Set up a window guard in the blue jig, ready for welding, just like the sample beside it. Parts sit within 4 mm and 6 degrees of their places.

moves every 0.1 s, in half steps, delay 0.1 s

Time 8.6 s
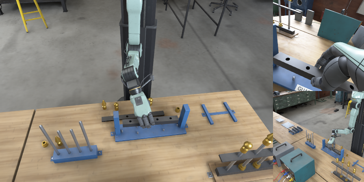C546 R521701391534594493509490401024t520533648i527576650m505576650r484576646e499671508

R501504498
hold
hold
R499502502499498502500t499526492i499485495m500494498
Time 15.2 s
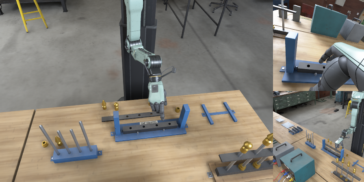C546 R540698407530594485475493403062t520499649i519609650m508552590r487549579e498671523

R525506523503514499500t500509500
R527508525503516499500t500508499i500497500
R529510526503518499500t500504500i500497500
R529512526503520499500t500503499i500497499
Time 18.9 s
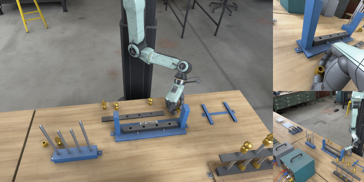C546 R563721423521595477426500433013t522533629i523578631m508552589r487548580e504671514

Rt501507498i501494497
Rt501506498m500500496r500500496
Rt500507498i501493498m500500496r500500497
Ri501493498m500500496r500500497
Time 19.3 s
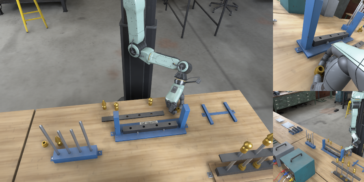C546 R563721423521595477426500433011t522534628i524577630m508552585r487549575e504671514

Rm500500496r500500497
R500492500500502500500t501507498m500500496r500501497
R498470499
R490452489500506500500m500500497r500501497
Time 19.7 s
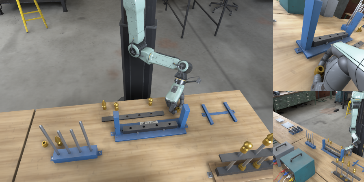C546 R563719423521595477426500433011t522535629i523576631m508553580r487549572e504671514

R466446468500518500500m500501497r500501497
R444452447500528500500
R431464434500530500500
R424474430500528500500m500501499r500502499
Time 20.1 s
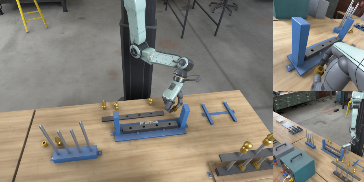C546 R552708412517595473415500447011t522535629i523577631m508553576r487550568e508671509

R422478429499528502500
R422482429499530502500
R427490432499530502500
R438500441499528502500
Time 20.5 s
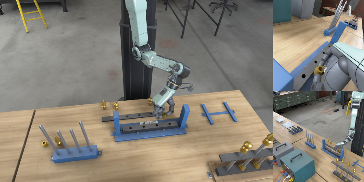C546 R535704397511595470406501467012t522535629i523577631m508554576r487552568e512669499

R458516461499520502500
R478524479499512502500
R493516493
hold
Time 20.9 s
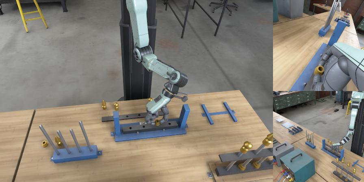C546 R529708391507595469403500477012t522535629i523577631m508554576r487552568e513668494

hold
hold
R500506500
R499514502
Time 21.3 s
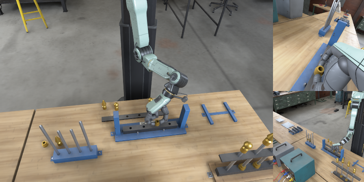C546 R529708391507595469403500477012t522535629i523577631m508554576r487552568e513668494

R499514502
R500510500
hold
hold
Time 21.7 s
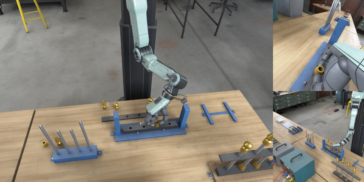C546 R529711391507595469403500477011t522535629i523577631m508554576r487552568e512668495

hold
Rt501503499i501496499
Rt500500499i500499500
Rt500499500i500501500
hold
Rt500499500i500501499
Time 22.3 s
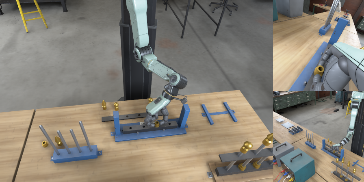C546 R529711391507595469403500477013t522534629i523578631m508554576r487552568e512668495

Rt500498500
Rt500494500i499505500m500500501r500500501
Rt500494500i499507500m500499506r500498505
Rt500497500i499505500m500499507r500499506
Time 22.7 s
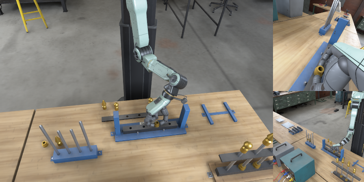C546 R529711391507595469403500477017t522531629i523579630m508554576r487552568e512668495

Rm500500507r500499506
Rt500501500m500500507r500499506
Rm500499506r500498505
Rm500499505r500498504
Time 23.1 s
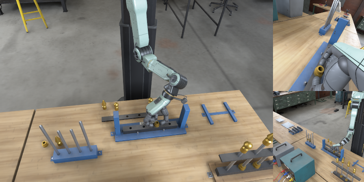C546 R529711391507595469403500477022t522528629i522585631m508553584r487550575e512668495

hold
Rr500500502
R500488504r500500501
R495468511
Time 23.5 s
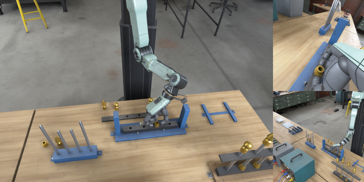C546 R529710391507595469403500477021t522528629i522585631m508552589r487549579e512668495

R473462520
R435474527500498500500
R408488531498494499500
R398496532496492500500
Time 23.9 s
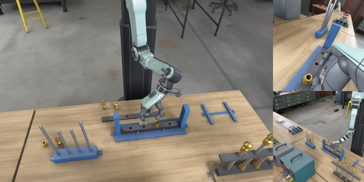C546 R520704396508595469403500475021t522528629i522585631m508552589r487549580e509669499

R397498531496492500500
R398500529496492500500
R399500528496494500500
R397502524497494501500
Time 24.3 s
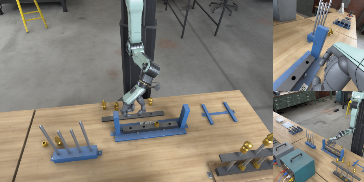C546 R497703402512594467405501469021t522528629i522585631m508552589r487549580e500672514

R395502518497494501500
R397502512496494500500
R400504504497494501500
R400504497497496501500
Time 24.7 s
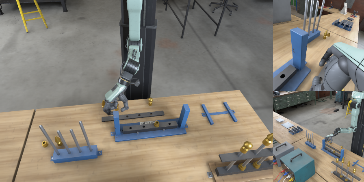C546 R474704406515593466407501463021t522528629i522585631m508552589r487549580e500671524

R398504489497496501500
R397506483497494501500
R395506478496492500500
R395506471496492500500
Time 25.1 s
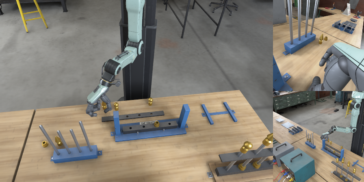C546 R452705404518592465409502458021t522528629i522585631m508552589r487549580e500672519

R398506466497494501500
R399506461497494501500
R402506456496494500500
R403506452496494500500
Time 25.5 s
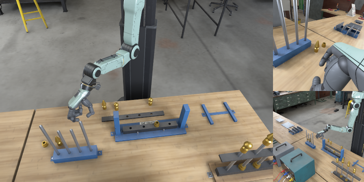C546 R430706396521591464412501453021t522528629i522585631m508552589r487549580e492671506

R404506450497494501500
R405508448497494501500
R409508449496492500500t500499500
R411508450496492500500
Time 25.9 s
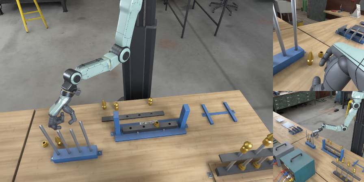C546 R406708384524589462415501447021t522528629i522585631m508552589r487549580e473664489

R416508453496492500500
R426510457
R433510459500498500500
R450514463500498500500
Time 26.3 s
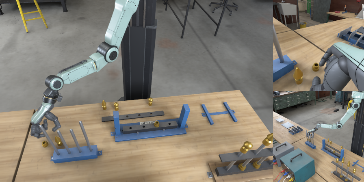C546 R391710376527588462417500444022t522528629i522585631m508552589r487549580e461656480

R470518469
R489516481499500502500
R499506490
hold
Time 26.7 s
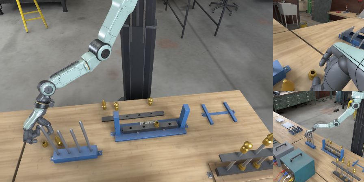C546 R384713371527588462418500443022t522528629i522585631m508552589r487549580e452647472

hold
hold
hold
hold
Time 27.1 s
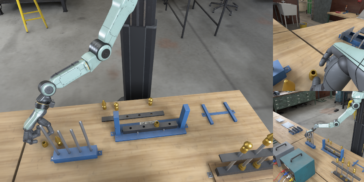C546 R385713370527588461418500443022t522528629i522585631m508552589r487549580e452648472

R501500498
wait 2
R501502498
R504514493
R508524488
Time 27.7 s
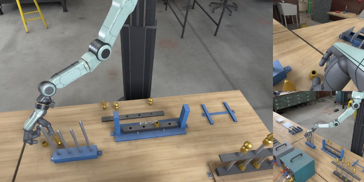C546 R385714370527588462418500443022t522528629i522585631m508552589r487549580e452647472

R509526487
R508524488500500500500t500502500i500498500
R507520493i500498499
R503512495t500504499i500496499m500500498r500500498
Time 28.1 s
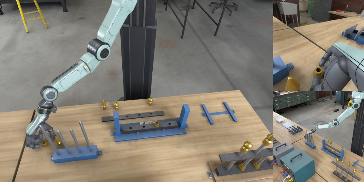C546 R387720367527588462418500442020t522529629i523583630m508552589r487549580e451644468

R502506497t500500499i500499500m500500501r500499500
Rt500501500i500501500m500500501r500500501
Rt500499501r500500501
Ri500498500
Rt500503500i500496500
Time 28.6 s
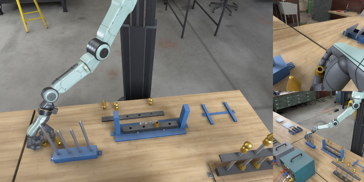C546 R387721367527588462418500443018t522530629i523583630m508552590r487548580e451644468

Rt500505500
Ri501495501
hold
Rt500502500i501495500
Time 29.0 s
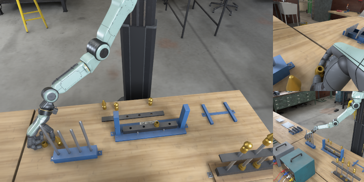C546 R387721367527588462418500443012t522534629i523578631m508552590r487548580e451644468

Rt500499499i500499499
Rt500502498i500497498m500500497r500500497
Rt501505497i501495497m500499496r500500496
R500500500i501494497
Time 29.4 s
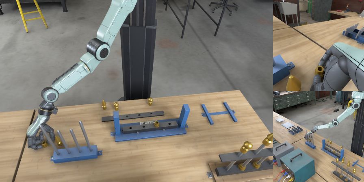C546 R387721367527588462418500443011t522534628i524576630m508553588r487548578e451644468

Rt501507498i501492497m500500496r500500496
Rm500500496
Rm500500496r500500497
Rm500500496r500501497
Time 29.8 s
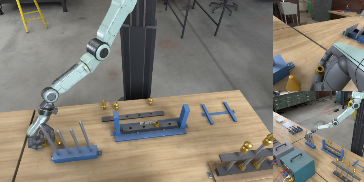C546 R387721367527588462418500443009t522535628i524576630m508552584r487548574e451644468

Rm500500496r500501497
hold
Rm500500497r500501497
hold
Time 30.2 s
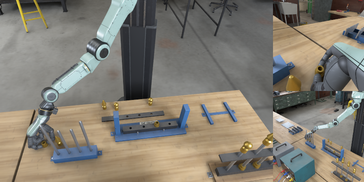C546 R387721367527588462418500443009t523535628i524576630m508552579r487549571e451644468

Rm500501498r500501498
Rm500502498r500502498
hold
hold
R501474503
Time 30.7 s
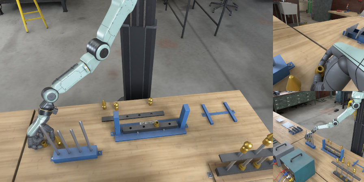C546 R387721367527588462418500443010t523535628i524576630m508554576r487552567e451644468

R503448502
R511432502500498500500
R523426505500496500500
R533424507500494500500
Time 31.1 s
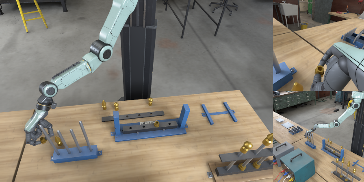C546 R389709367527588462419500442010t523535628i524576630m508554576r487552567e454648471

R546430510501494498500
R558432513501494498500
R572434518499494497500
R584438518499492497500
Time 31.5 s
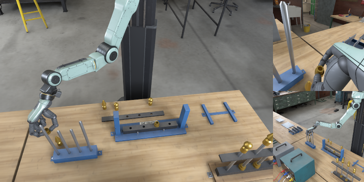C546 R400694370528588463421500439010t523535628i524576630m508554576r487552567e461654476

R591444521500492500500
R596448521500492500500
R597454522501492498500
R599458521502492497500
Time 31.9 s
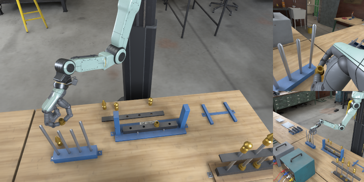C546 R420681375529589464423499436010t523535628i524576630m508554576r487552567e471661482

R600462522501492498500
R600462522499492497500
R603466521499492497500
R604470519501492498500
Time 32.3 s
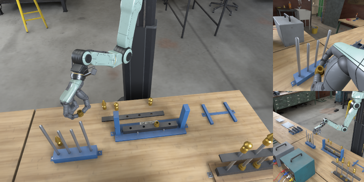C546 R444672381532588465427499432010t523535628i524576630m508554576r487552567e483666489

R606474516501492498500
R606478516501492498500
R607484514501492498500
R610490514501494498500
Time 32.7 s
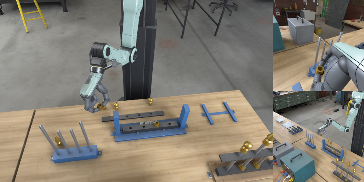C546 R465667384533588467430499429010t523535628i524576630m508554576r487552567e489668493

R611498512501494498500
R609506508501494498500
R606522506501492498500
R601536506499492497500
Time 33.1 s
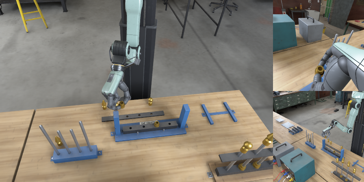C546 R492669387534589469433500426010t523535628i524576630m508554576r487552567e497670500

R588558504499494497500
R573574504500494500500
R556588502500492500500
R539598502498492499500
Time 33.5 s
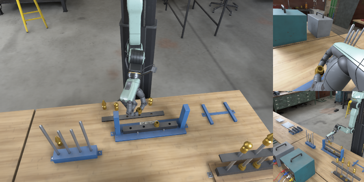C546 R507682388535589470436500423010t523535628i524576630m508554576r487552567e500671506

R522602502499492497500
R512598503
R504576500500496500500
R500552500
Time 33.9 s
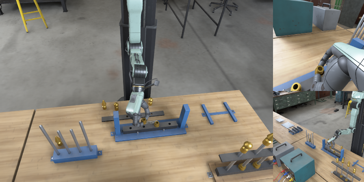C546 R512703388538588472440501420010t523535628i524576630m508554576r487552567e500672514

R498526499
hold
hold
hold
R500506500
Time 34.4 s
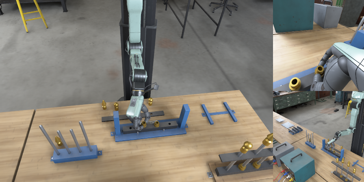C546 R512708388538588473441500420010t523535628i524576630m508554576r487552567e500672516

R500512500499500502500
R501514503
R500510500
R500504500
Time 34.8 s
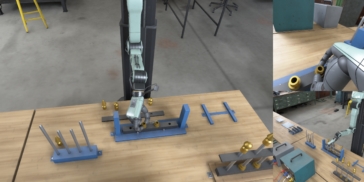C546 R512710389537589472441500420010t523535628i524576630m508554576r487552567e500672516

R500500500
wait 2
Rt501503499i501496498
Rt499500500i500499500
Rt500499500i500501500
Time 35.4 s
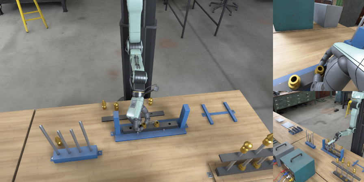C546 R512711388537589472441500420010t523535628i524576630m508554576r487552567e500672516

hold
Rt500499500i500501500
Rt500498500
Rt500494501i499505499m500500501r500500501
Rt500493500i499508499m500499506r500498505
Rt500496500i499506500m500498509r500498506
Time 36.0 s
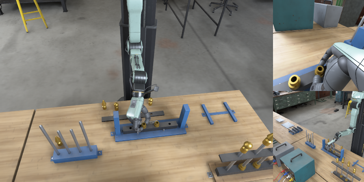C546 R512711388537589472441499420017t522530629i523580630m508554576r487552567e500672516

Ri500502500m500498509r500499506
Rt500501500m500500507r500499507
Rm500500505r500499506
Rr500498505
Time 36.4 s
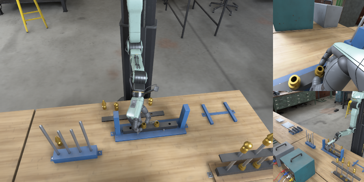C546 R512711388537589472441500420021t522528629i523584630m508552587r487550576e500672516

Rm500500502
hold
R495490504
R487470509500498500500
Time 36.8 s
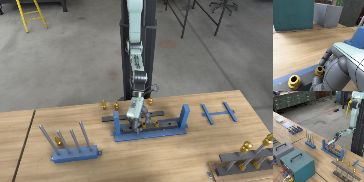C546 R512710389537589472441500420020t522529629i523584630m508552589r487548580e500672516

R486464515501490506500
R490478520503480514500
R493496526505472518500t500499500i500501500
R489510536506470520500
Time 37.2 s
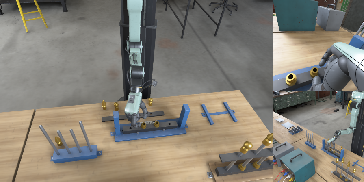C546 R510705392534591477450497414020t522529629i523584630m508552589r487548580e499672518

R486514536504470519500
R487510532505468518500
R483508530507468519500
R481508530506470520500
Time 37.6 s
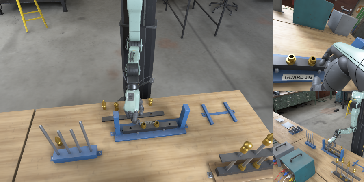C546 R506708400524596488472495404022t522528629i523585630m508552589r487548580e500671522

R481508530506470520500t500499500i500501500
R483510530506468520500
R484510528507470519500
R485510526505472518500
